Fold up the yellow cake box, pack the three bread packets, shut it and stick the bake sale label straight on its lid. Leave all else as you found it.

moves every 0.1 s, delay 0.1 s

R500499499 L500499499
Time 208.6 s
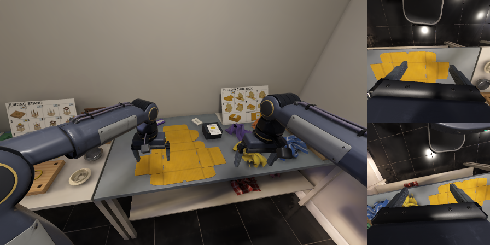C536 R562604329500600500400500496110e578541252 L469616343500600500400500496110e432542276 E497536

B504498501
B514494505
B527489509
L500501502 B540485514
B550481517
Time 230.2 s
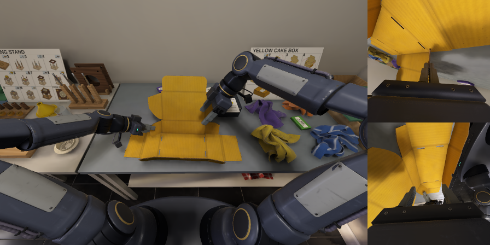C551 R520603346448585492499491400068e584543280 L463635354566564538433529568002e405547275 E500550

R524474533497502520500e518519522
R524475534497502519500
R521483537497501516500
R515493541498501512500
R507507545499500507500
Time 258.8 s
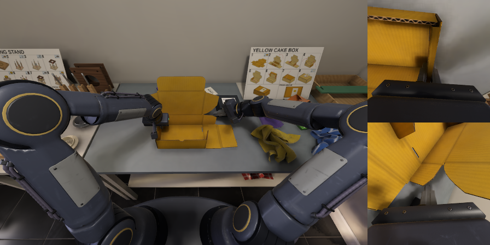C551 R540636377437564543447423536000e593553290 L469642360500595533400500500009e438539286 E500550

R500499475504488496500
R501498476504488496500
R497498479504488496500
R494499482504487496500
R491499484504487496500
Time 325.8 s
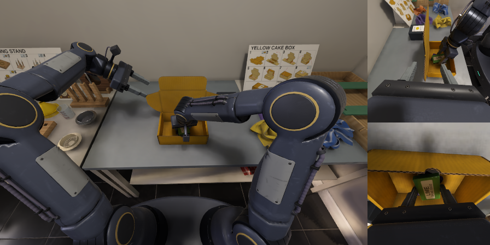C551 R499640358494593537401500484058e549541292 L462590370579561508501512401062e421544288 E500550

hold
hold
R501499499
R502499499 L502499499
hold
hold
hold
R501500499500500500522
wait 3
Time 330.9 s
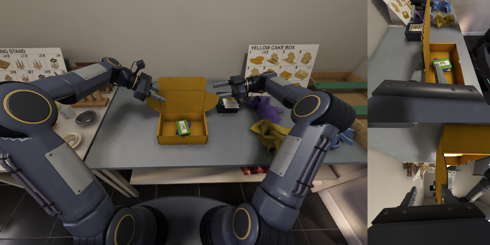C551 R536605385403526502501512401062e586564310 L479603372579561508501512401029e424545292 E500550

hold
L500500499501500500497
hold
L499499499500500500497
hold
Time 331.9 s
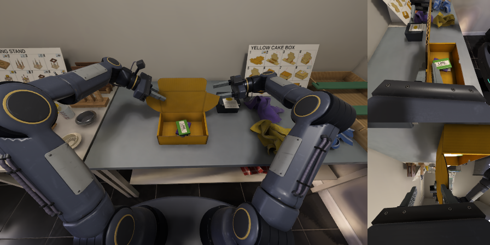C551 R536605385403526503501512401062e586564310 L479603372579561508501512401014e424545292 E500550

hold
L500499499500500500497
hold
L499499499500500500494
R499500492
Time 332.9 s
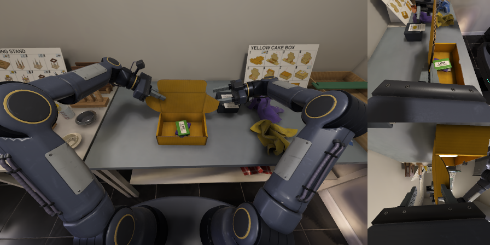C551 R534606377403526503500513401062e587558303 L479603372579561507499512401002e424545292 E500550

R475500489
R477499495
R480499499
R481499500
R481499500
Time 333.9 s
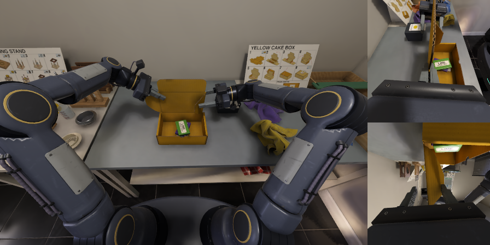C551 R517606372403526502501513401063e582554302 L478603372579561508501512401002e425545292 E500550

R500499499500501501460
R500499499500500500460
R500499499500500499460
R500500500500500500460
hold
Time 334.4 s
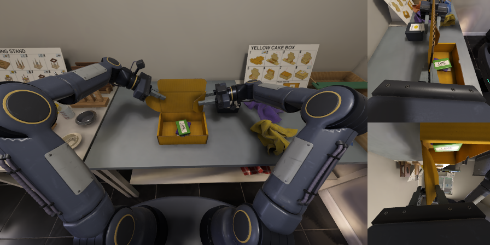C551 R516606372403526502501512401027e582554302 L479603372578561509502512401002e425545292 E500550

hold
hold
hold
hold
L500500499500500500540
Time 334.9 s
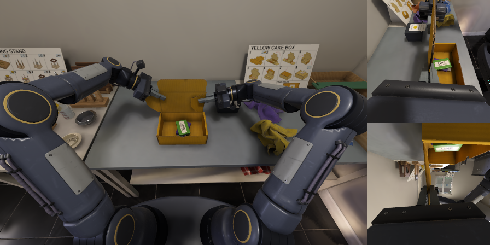C551 R516606372403525502502512401006e582555302 L479603372579561508500512401002e425545292 E500550

L500500499500500500540
R500499500500502500500 L500500499500500500540
L500500499500500500540
L500499499500500500540
L500498499500500500537
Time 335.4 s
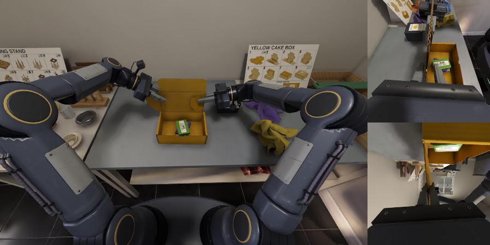C551 R516606372403525503500512401006e582554302 L479603372579561508500512401032e425545292 E500550

hold
L500499499
hold
hold
hold
L491492498501500498500
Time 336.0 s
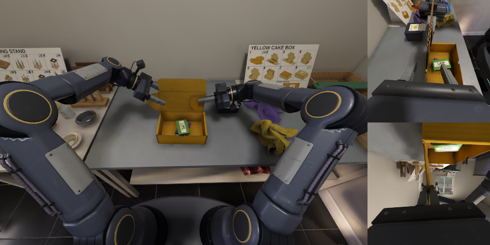C551 R516606372403525503500512401006e582554302 L479603372579561508500512401062e425545292 E500550

L476481497501500495500
L466474498500501493500
L465475500500501493500
L471481511500501491500
L479490524500502488500
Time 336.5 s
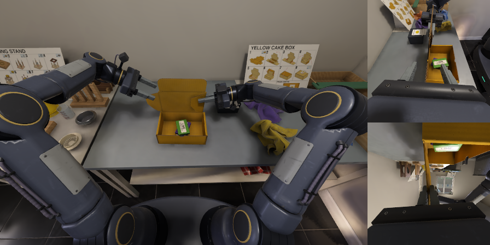C551 R516606372403525503500512401006e582554302 L467594372583555508501512401062e421546290 E500550

L486502531500502486500
L492512529500502486500
L498523519500502486500
L504534508500502487500
L505530493500501490500
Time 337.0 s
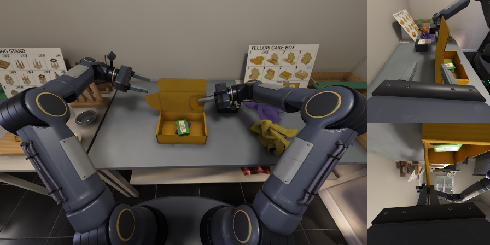C551 R516606372403525503500512401006e582554301 L460597384594534504500512401062e415559306 E500550

L504516480
L505505474
L511503473
L518503477
L523502482
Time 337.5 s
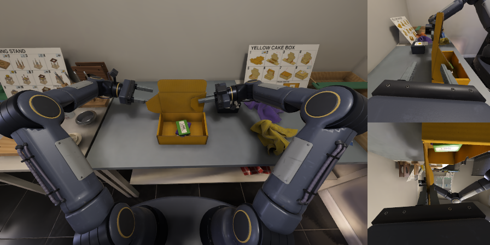C551 R517606372403525501502513401006e582554302 L463605376597525504501512401062e412558303 E500550

L524501489
L522500495
L519499498501500500500
L519498500
L519498500
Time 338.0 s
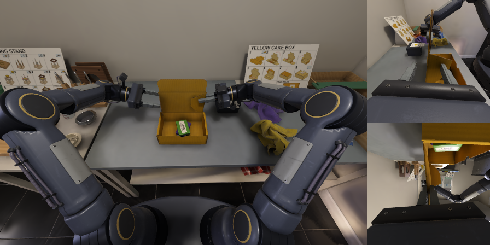C551 R517606372403525502502512401006e582555302 L474606372597526504500512401062e415555300 E500550

L518499501
L514499500
hold
hold
L500499499500500500460
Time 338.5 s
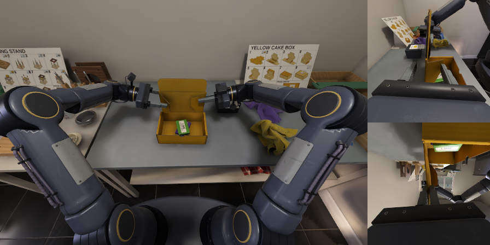C551 R517606372403525503500512401006e582554302 L481606372597526504500513401062e417554301 E500550

L500499499500500500460
L500499500500500500460
hold
hold
L500499499500499500460
L500499499500499500465
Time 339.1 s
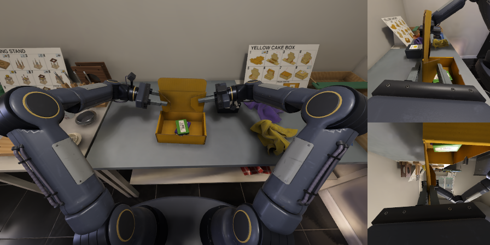C551 R516606372403525504500512401006e582554301 L481606372597526503500513401035e417554301 E500550

hold
hold
hold
R500500499500502500540
R500500499500502500540
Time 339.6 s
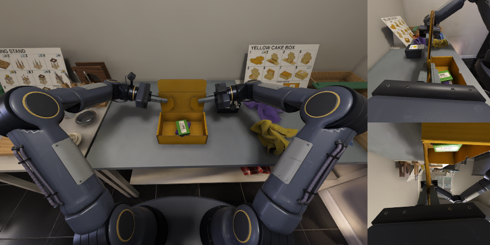C551 R516606372403525501502512401006e582555302 L481606372597526503499513401007e417554301 E500550

R500499500500502500540
R499499500500501499540
R499499500500501499540
R500499499500501500540
R500499499500501500530
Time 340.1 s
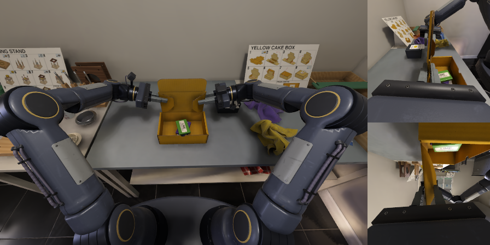C551 R516606372403526502501513401032e582554302 L481606372596526504501513401007e417554301 E500550

R500499499500501500500
hold
R509497499
R524493498
R535490498
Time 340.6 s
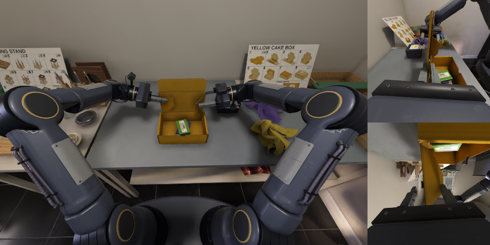C551 R518606372403526503500512401062e582554301 L481606372596526504501513401007e417554301 E500550

R537490498500500500460
R530480500501501496460 L501501495504500500500
R518464502502502488460 L501502489510500500500
R503455501503503483500 L500503485515500500500
R493460498503503482460 L499505484517500500500
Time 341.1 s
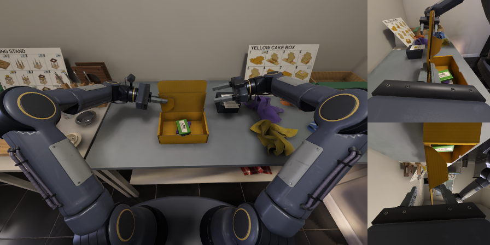C551 R533596372406533505500514401055e584551295 L481606370596526506501520402007e416553299 E500550

R479471494503504481460 L499506485518500500500
R466483490503504481500 L499506485517501500500
R456491486503503482500 L499507486517501500500
R453494484503503482500 L499508487517500500500
R452498483503504482500 L499506490512500500500
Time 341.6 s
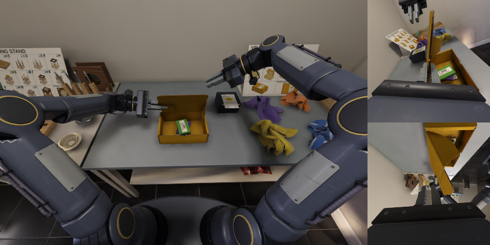C551 R521583369422562513499519402005e575541284 L481609363597522513501550413007e413550292 E500550

R452501482503504483500 L499503495
R451504480503503484500
R454507479503503486500e476494496 L500500499500500500500
R453510478502503486500
R454510478502503487500
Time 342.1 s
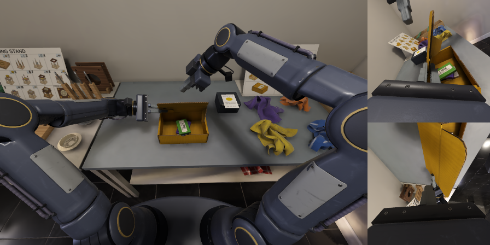C551 R493585359447582521500525403000e562536279 L482610361596521516501559419007e412550291 E500550

R466507484502502490500 L499500499
R484503491
hold
hold
R501501497
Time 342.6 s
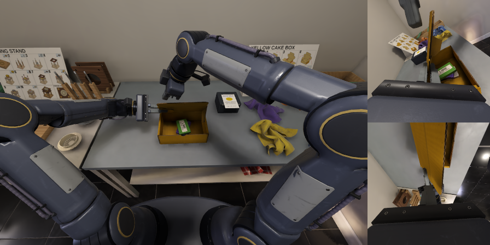C551 R481588353458587524500527404000e557536279 L482610361596521516501559419007e412550291 E500550

R501510483500498500500 L500501498502500500500
R501519469500496500500 L500502496504500500500
R502527467 L500503496505500500500
R501533473 L500503497505500500500
R501537482 L499502498505499500500
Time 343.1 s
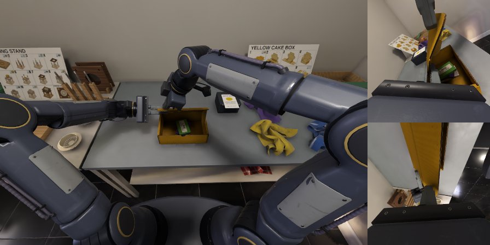C551 R482594345457587523503527404000e561535274 L482611359596521516500563423007e412550291 E500550

R501538489 L499502498505499499500
R501536495 L500502497505499499500
R501532500 L500502497506499499500
R501531503 L500504496508499500500
R500529505 L500505495509500499500
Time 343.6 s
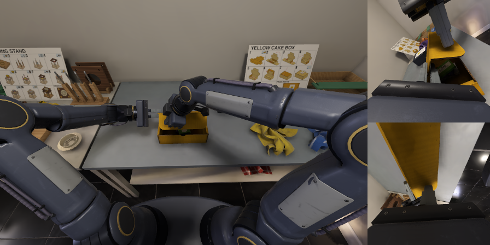C551 R482611341456587523503528404000e561535275 L482614358596519519499573431007e411550290 E500550

R500526504 L500507493511500500500
R501523502 L501508491512500500500
R501519500 L501509491513500500500
R501515498 L501510491513501500500
R501511496 L501510492513501500500
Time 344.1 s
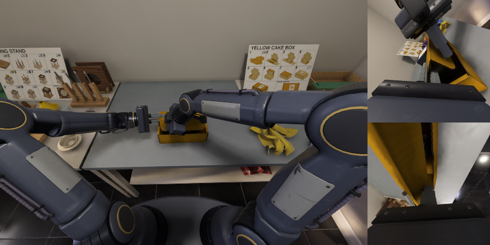C551 R482624342457587522504526404000e558536281 L482619355596514525500587451007e408553291 E500550

R501506494 L501510492512501500500
R501502495 L501507494508501500500
hold
L501501497501501500500
hold
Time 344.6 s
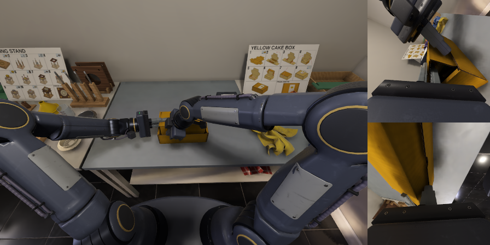C551 R482627339457588522504526403000e557536281 L482622353596511526499593464007e406555292 E500550

hold
R506482498
R512467495 L501501498500501500500
R517463497
R520470502
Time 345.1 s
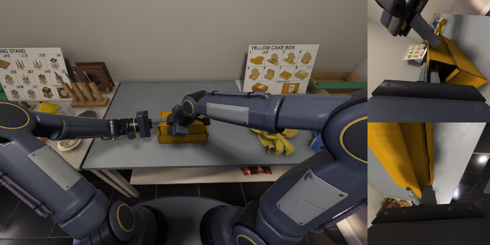C551 R485619338457587522504526404000e561535277 L482622353596511526499594465007e406555292 E500550

R525483513
R528494522
R525506524
R519512520 L500500499499500500515
R511510512
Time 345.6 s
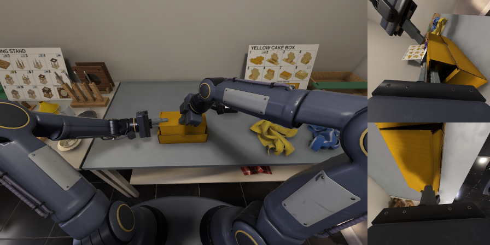C551 R498615348457587522504526404000e567536275 L482622353596511526499594465007e406555292 E500550

R504504504
hold
hold
hold
L499499499
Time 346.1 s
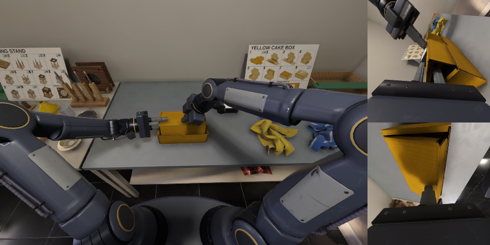C551 R499616349457587522504526404000e567536276 L482622353596511525499593464022e406555292 E500550

L487496496
L473493493
L463492491
R501502498 L464494490
R501508496 L477497493
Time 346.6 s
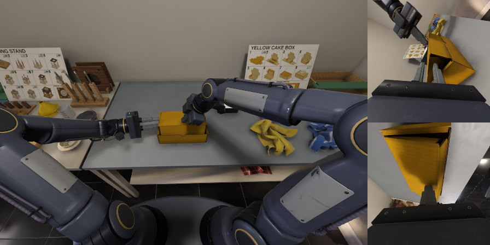C551 R499616349457587522504527404000e567536276 L470620350596511526499593464022e405553288 E500550

R501516493e496499501
R501520493 L500499499
R501521493
R501520495
R502514497501500500522 L500499499501501501511
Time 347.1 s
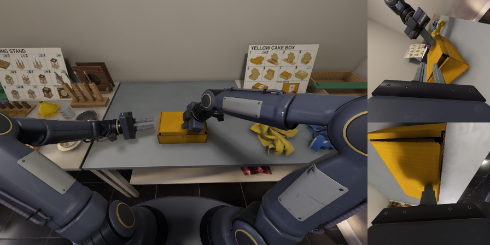C551 R499625346457587522504527404000e566536277 L466620349596511525499593464022e404552285 E500550

R507491499507500499500 L498498501501503507500
R514468501514501498500 L495496503500506514500
R523467504518501498500 L493494503500507517500
R531481509519501498500 L492494504500507518500
R535492512519502497500 L491495505500506518500
